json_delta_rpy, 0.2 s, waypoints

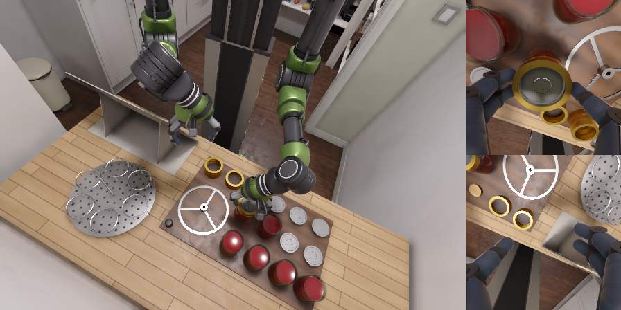R 345 -11 294, 0 0 -100, 39 -92 0, 76, tips 0 -47 146, 12 46 147, -12 46 147. L 415 203 125, 0 0 -100, 20 -98 0, 65, tips 0 41 145, 12 -41 147, -12 -41 146. Base. Camera 703 122 800, -56 -2 -83, -26 95 15

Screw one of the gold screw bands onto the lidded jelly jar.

{"right": {"position": {"x": 0.4, "y": 0.0, "z": -0.2}, "thumb": {"thumb_x": 0.0, "thumb_y": -0.2, "thumb_z": 0.1}, "index": {"index_x": 0.0, "index_y": 0.4, "index_z": 0.0}, "middle": {"middle_x": 0.0, "middle_y": 0.4, "middle_z": 0.0}}, "left": {"position": {"x": -9.1, "y": -4.2, "z": 2.4}, "rotation": {"roll": 0.1, "pitch": -0.4, "yaw": 27.5}, "grip": 0.40, "thumb": {"thumb_x": 0.0, "thumb_y": -12.7, "thumb_z": -1.5}, "index": {"index_x": 0.0, "index_y": 10.6, "index_z": -0.9}, "middle": {"middle_x": 0.0, "middle_y": 10.5, "middle_z": -1.0}}, "base": {"forward": 0.1, "left": 0.0, "turn_left": 0.0}}
